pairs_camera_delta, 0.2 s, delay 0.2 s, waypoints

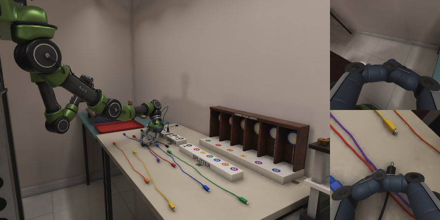R -105 186 1220, -44 78 -45, -90 -40 18, 0, tips 0 -7 144, 12 -22 97, -12 23 147. L -660 -60 1605, -77 51 38, 56 24 79, 0, tips 0 11 145, 12 21 98, -12 -25 146. Base. Camera 419, 0 -98 -19

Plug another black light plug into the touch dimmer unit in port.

R: position x=-2 y=+2 z=+0 rotation rx=+0.1 ry=-0.1 rz=+0.3 thumb thumb_x=+0 thumb_y=+29 thumb_z=-21 index index_x=+0 index_y=+0 index_z=+0 middle middle_x=+0 middle_y=-23 middle_z=-9 | L: position x=+0 y=+0 z=+0 thumb thumb_x=+0 thumb_y=+0 thumb_z=+1 index index_x=+0 index_y=+0 index_z=+0 middle middle_x=+0 middle_y=+0 middle_z=+0 | base forward=+0 left=-1 turn_left=+0.0
